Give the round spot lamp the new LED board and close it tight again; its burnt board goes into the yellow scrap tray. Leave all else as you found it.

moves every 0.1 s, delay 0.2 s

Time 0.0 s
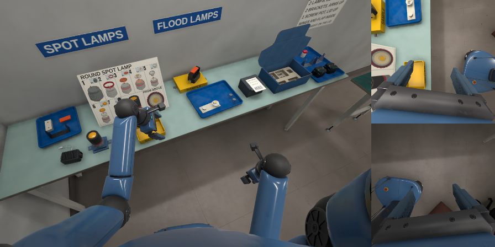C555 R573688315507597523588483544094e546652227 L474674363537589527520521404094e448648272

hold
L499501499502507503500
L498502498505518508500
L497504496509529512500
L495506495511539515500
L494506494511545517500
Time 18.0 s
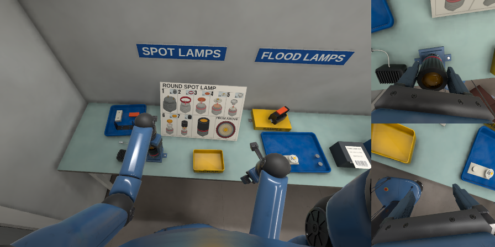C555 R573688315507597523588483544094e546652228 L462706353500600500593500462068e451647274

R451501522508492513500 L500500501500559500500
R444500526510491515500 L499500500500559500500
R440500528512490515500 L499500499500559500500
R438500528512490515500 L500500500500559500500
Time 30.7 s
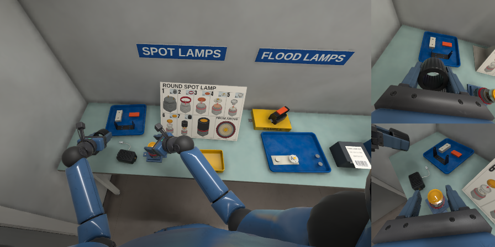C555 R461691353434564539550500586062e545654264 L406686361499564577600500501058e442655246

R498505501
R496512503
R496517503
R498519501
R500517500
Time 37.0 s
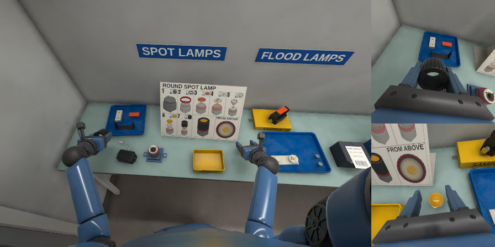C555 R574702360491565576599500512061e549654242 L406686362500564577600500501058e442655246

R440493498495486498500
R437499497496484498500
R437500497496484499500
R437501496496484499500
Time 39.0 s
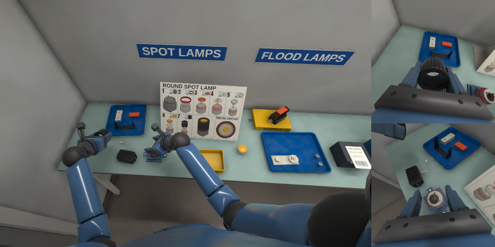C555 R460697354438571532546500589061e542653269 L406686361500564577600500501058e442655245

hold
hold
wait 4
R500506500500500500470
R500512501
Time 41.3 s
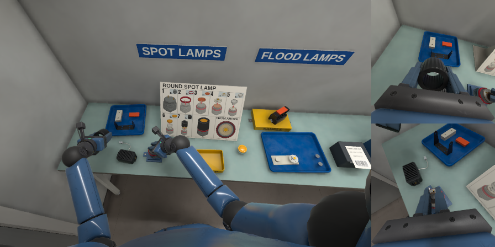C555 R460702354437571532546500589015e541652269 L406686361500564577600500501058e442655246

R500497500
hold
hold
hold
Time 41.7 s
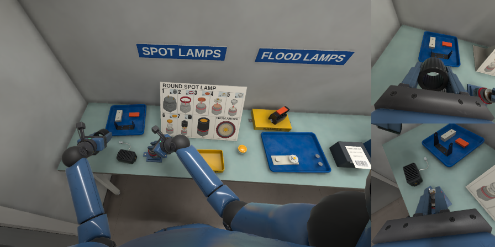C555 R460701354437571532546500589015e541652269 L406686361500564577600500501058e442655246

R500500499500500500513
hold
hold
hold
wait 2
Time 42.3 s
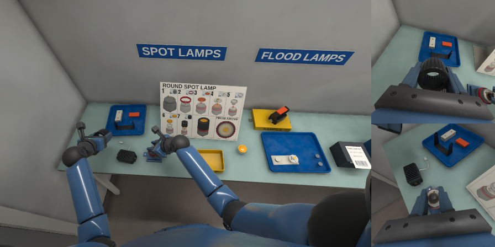C555 R460701354437571532546500589028e541652269 L406686361500564577600500501058e442655246

hold
hold
R501501500
R501503500
R500504500500500500484
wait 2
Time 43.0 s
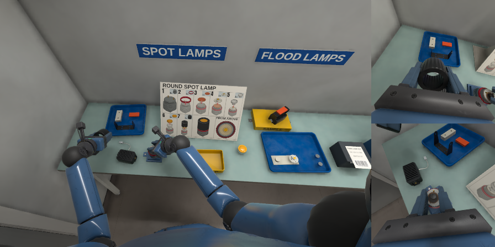C555 R460702354437571532546500589028e541652269 L406686361500564577600500501058e442655246

hold
hold
hold
R500499500
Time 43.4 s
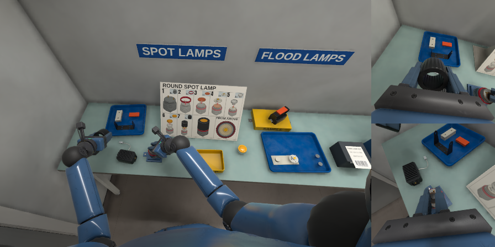C555 R460703354437571532546500589015e541652269 L406686361500564577600500501058e442655246

hold
R500498500
hold
R500497500
R500497500
R500497500
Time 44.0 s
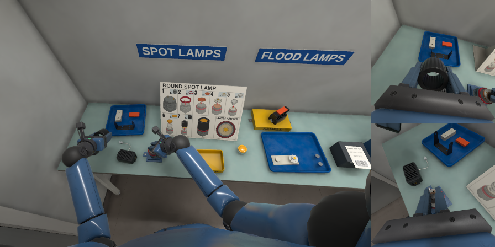C555 R460702354437571532546500589015e541652269 L406686361500564577600500501058e442655246

hold
hold
hold
R501491499
R505482499500501500500
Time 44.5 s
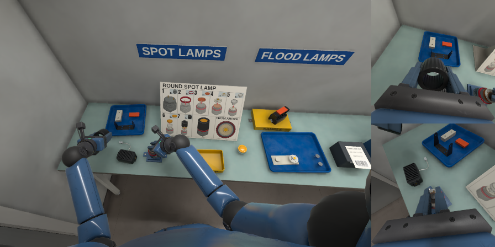C555 R460701354437571532546500589015e541652269 L406686362500564577600500501058e442655246

R524483497500506500500
R545490494500512500500
R559497492500516501500
R564501491500517501500
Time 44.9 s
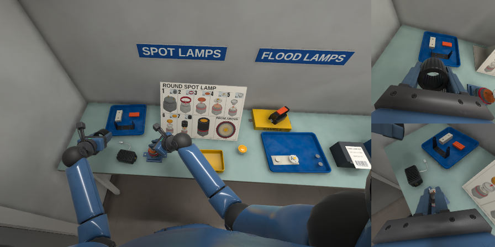C555 R464696353439571535549500587015e544653266 L406686361500564577600500501058e443655245

R566503491500518500500
R566503492500518499500
R566504492500518499500
R565505492500518500500
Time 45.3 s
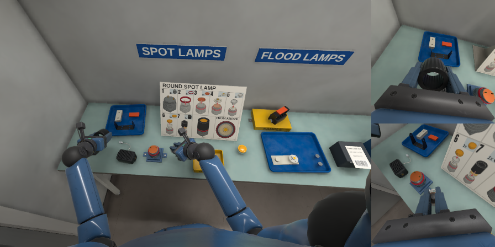C555 R491695350448571548569501572015e554655249 L406686362500564577600500501058e442655246

R563511491501517500500
R557519492501516499500
R536532495500511499500
R515541498
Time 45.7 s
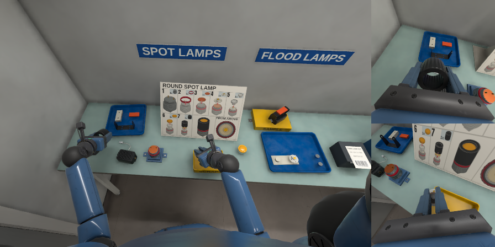C555 R519698346462571560585501552015e557653232 L406686361500564577600500501058e442655246

R504537500
R501527500
R501517500
R501510499
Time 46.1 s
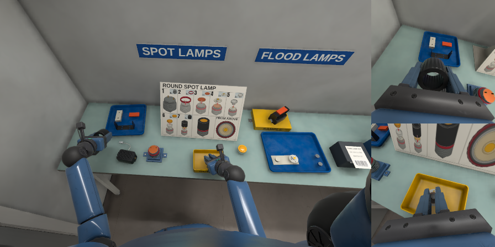C555 R529713345469571564590500544015e556652230 L406686362500564577600500501058e442655246

R501504499
hold
R500500500
hold
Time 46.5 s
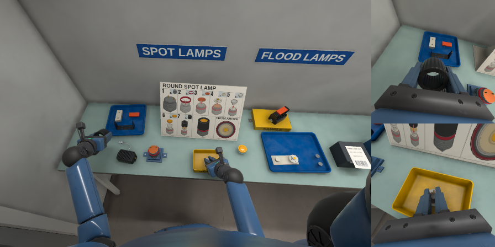C555 R529718344469571563590500544015e555653231 L406686362500564577600500501058e442655246

R499500500500500500517
hold
hold
hold
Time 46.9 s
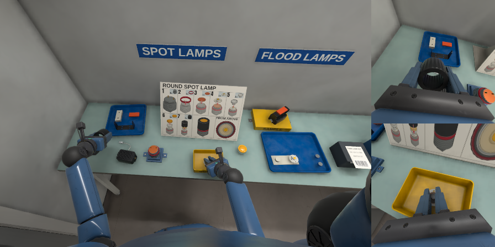C555 R529718344469571563590500544015e556653231 L406686361500564577600500501058e442655245

hold
hold
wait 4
R501498500
R501491500
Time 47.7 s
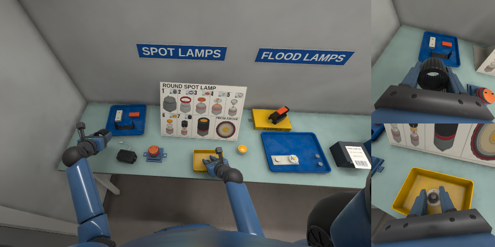C555 R529718344469571563590500544032e556653231 L406686362500564577600500501058e442655246

R500480500
R500465500
R502454500499500500526
R518457500496503501500
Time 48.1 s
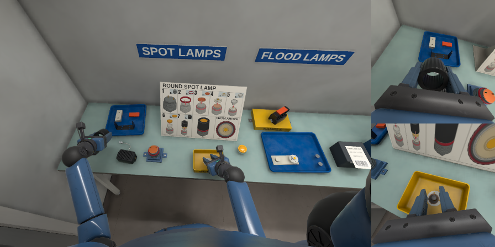C555 R529712344469571563590500544032e556652230 L406686361500564577600500501058e442655245

R536467501492506502500
R550484502488509503500
R559499502485511503500
R562505503484512502500
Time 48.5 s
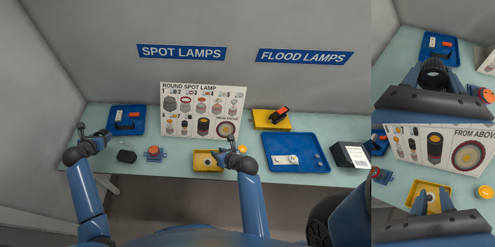C555 R540695345471575559592505538036e553652229 L406686362500564577600500501058e442655246

R563507502484513501500
R564508501484513501500
R563508501485513500500
R563507501485514499500
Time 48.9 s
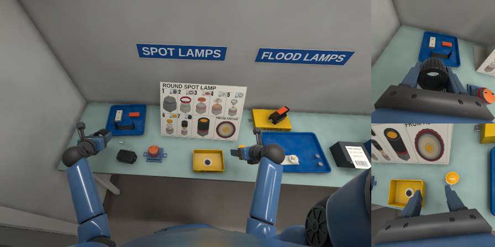C555 R567697345478587545597515518058e550655243 L406686361500564577600500501058e442655245

R564506501485515499500
R564506501486514498500
R564507501486514497500
R564506501487515497500
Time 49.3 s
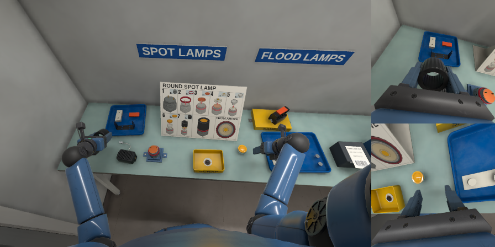C555 R594700345486595529598517494058e559654260 L406686361500564577600500501058e442655246

R563506501487515496500
R561507501487515496500
R557508501488514495500
R545514501491511495500
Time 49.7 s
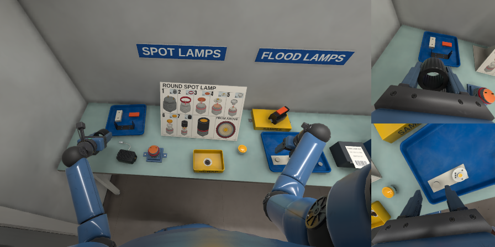C555 R622703346494599511595509470058e573650275 L406686361500564577600500501058e442655246

R531520501495507497500
R516520500498503498500
R506515500
R501507500
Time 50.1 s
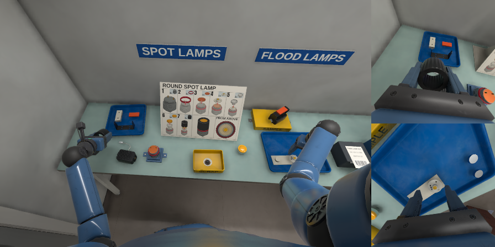C555 R639710346499600500590501456058e585642286 L406686361500564577600500501058e442655245

R499502500500500500500
hold
R500500500
hold
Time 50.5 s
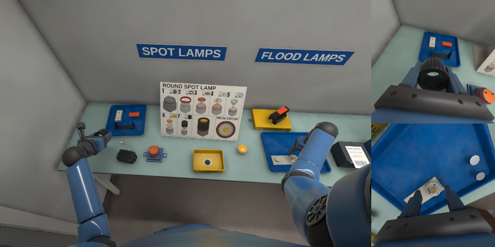C555 R640713346500600500590500456058e587641288 L406686362500564577600500501058e442655246

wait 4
R499507498
R498514497
R499515498
R500511499
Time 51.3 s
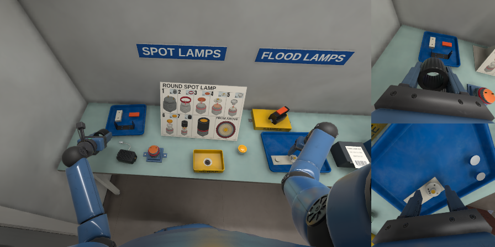C555 R639714346500600500590500456058e587641288 L406686361500564577600500501058e442655246

R500506499
hold
hold
R500499500500500500483
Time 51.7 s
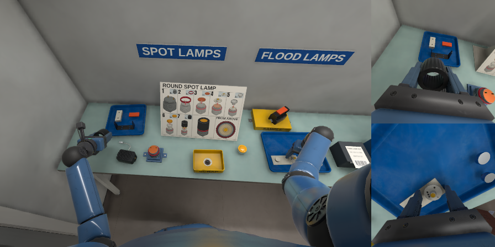C555 R639719345500600500590500456058e587640288 L406686361500564577600500501058e442655246

hold
R500500500
hold
R500500500
hold
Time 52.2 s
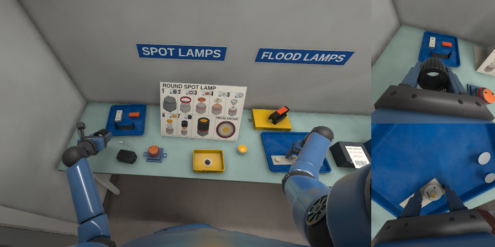C555 R639719345500600500590500456053e587640288 L406686361500564577600500501058e442655246

hold
hold
R500493500
R500483500
R498471500
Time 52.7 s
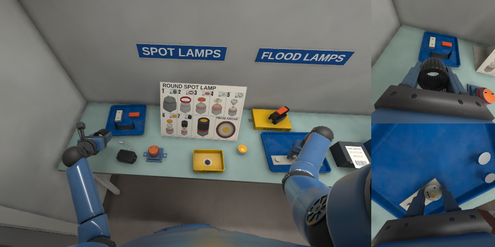C555 R639719345500600500590500456043e587640288 L406686361500564577600500501058e442655246

R493462500500499500500
R476464501500493500500
R456473501500486500500
R443486502500482500500
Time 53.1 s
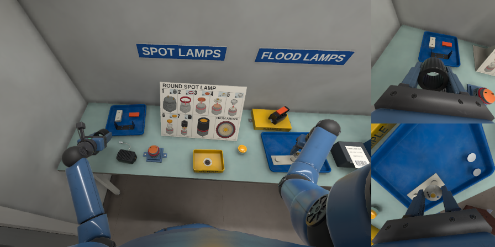C555 R637705345500600500590500457043e584642286 L406686361499564577600500501058e442655246

R439495502499481500500
R438499502499481501500
R438500503500481501500
R438500503500481501500
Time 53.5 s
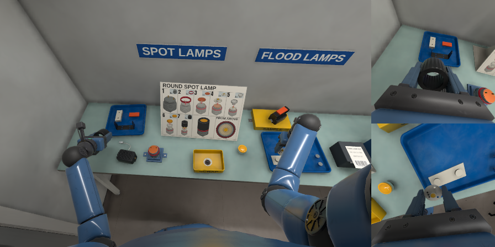C555 R612700346501600500598499483043e572649279 L406686361499564577600500501058e443655246

R438500502500481501500
R438499502500482501500
R438499502500482500500
R438500503500481500500
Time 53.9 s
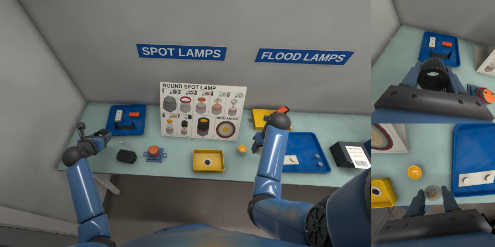C555 R585699347500600500599500511043e561652273 L406686362499564577600500501058e442655246

R438500502500481501500
R438499502500481501500
R438499502500481501500
R438500503500481501500
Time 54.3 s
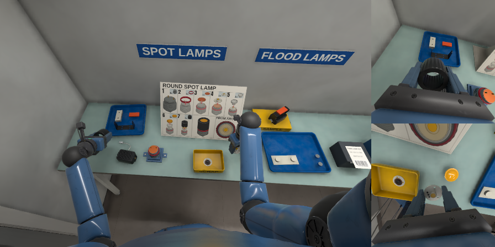C555 R558699349501600500592499538043e555653270 L406686361499564577600500501058e442655246

R438500503500481501500
R438499503500481501500
R438499503499481500500
R438499503500482500500
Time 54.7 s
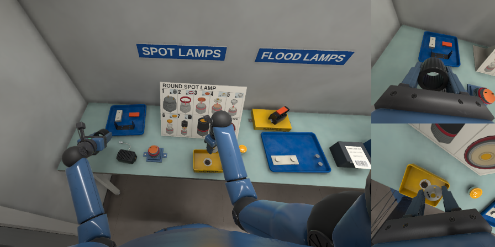C555 R532699350500600500578499563043e549653272 L406686362499564577600500501058e442655246

R438499503500481501500
R438499502500481501500
R438499502500481501500
R438499502500481501500
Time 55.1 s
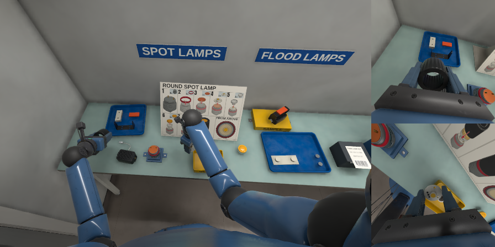C555 R505698351501600500557500582043e541650279 L406686361499564577600500501058e442655246

R439498503500482501500
R443499503500483501500
R450500502500484501500
R462505501500488501500
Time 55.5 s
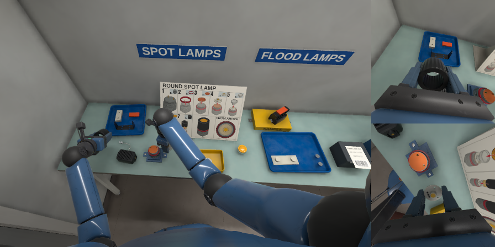C555 R478698352501600500532500595043e528644287 L406686361499564577600500501058e442655246

R473510501500492500500
R485513500
R495512500501499501500
R500507500
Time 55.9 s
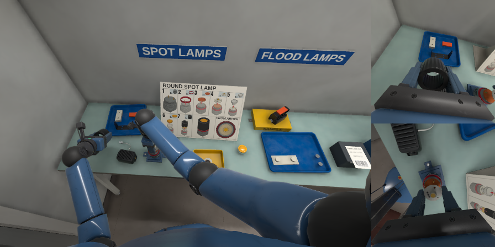C555 R463701353501600499516500599043e516636293 L406686361500564577600500501058e443655246

hold
hold
hold
hold
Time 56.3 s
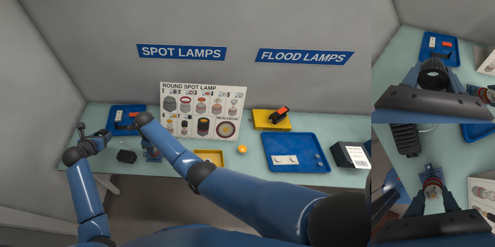C555 R462704353500600500516500599043e515635294 L406686361500564577600500501058e442655246

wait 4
R499502500
R498504501
R499504501
R500504500
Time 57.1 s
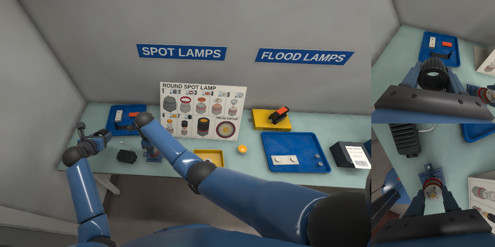C555 R462705353500600500516500599043e515635294 L406686362500564577600500501058e442655246

R500502500
hold
hold
R500500500500500500515
hold
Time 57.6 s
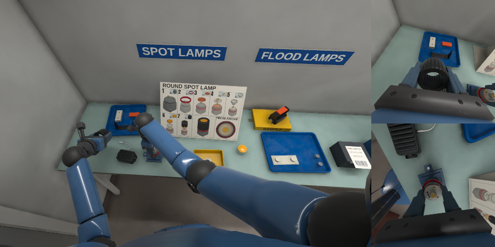C555 R462706353500600500516500599043e515634294 L406686362500564577600500501058e442655246

hold
hold
hold
hold
hold
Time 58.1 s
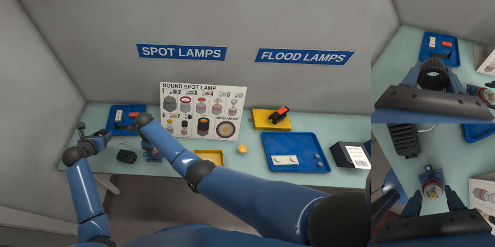C555 R462706353500600500516500599058e515634294 L406686361500564577600500501058e442655246

hold
R500490499
R503480500500501500504
R520478502504506501500
R539482503509513502500
R554491502511518502500
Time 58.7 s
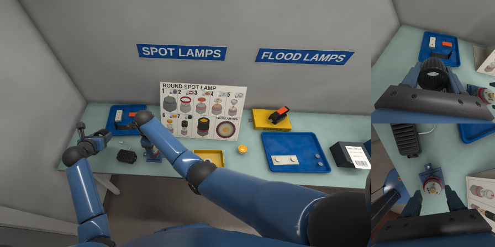C555 R463700353500600501518499598058e516635293 L406686361500564577600500501058e443655245

R563497503513520504500
R566501504514521505500
R565502505513521506500
R565502505513521507500
